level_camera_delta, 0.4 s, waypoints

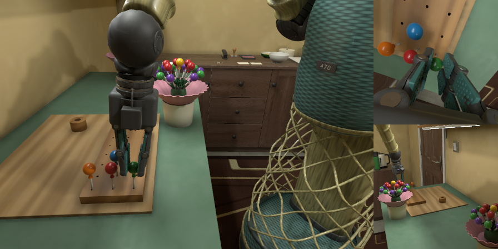R -100 286 382, -9 99 -6, 99 9 6, 20. Camera 380, 1 46 89, 100 -2 0

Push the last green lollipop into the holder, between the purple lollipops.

R501484502500500500492
